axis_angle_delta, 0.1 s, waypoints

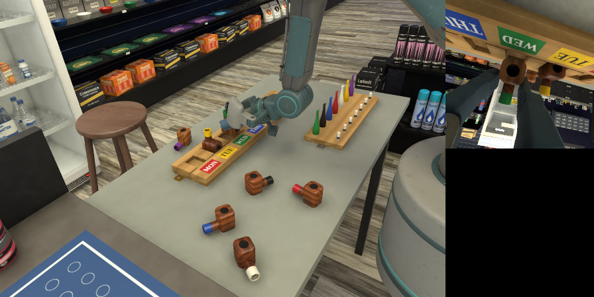R 630 149 80, 82 26 -50, -29 96 1, 37. Base. Camera -75 642 559, 69 -47 -55, -60 -80 -8

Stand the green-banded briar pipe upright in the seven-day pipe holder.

position: 0.3 0.1 -0.4; rotation: 0.16 0.46 -0.87 0.2; gripper: 2.7
base: 0.1 0.0 0.0
